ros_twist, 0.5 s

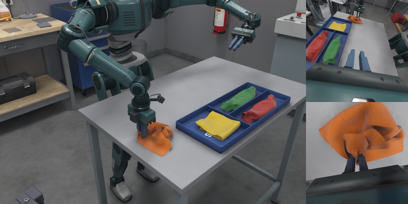R 507 -321 18, -1 0 -100, 100 -1 -1, 12. L 471 313 208, 2 -87 -50, -100 -1 -2, 15. Base. Camera 1197 -885 665, -65 58 -49, 68 74 -2

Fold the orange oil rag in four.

right_twist: {linear: {x: 0.000, y: 0.000, z: 0.036}, angular: {x: 0.00, y: 0.00, z: 0.00}}
right_gripper: {position: 0.007}
left_twist: {linear: {x: -0.001, y: -0.001, z: 0.000}, angular: {x: 0.00, y: 0.00, z: 0.00}}
left_gripper: {position: 0.018}
cmd_vel: {linear: {x: 0.000, y: 0.000}, angular: {z: 0.000}}
